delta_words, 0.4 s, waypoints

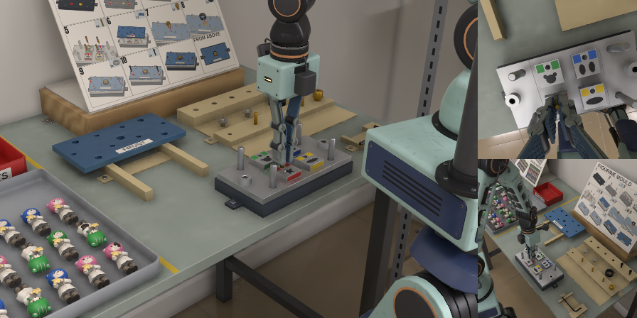R 90 556 1049, 0 100 0, 73 0 68, 6. Base. Camera 1436, 1 48 88, 100 -2 0

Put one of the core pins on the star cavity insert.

R down 6 ccw 1 close 6 B500500500
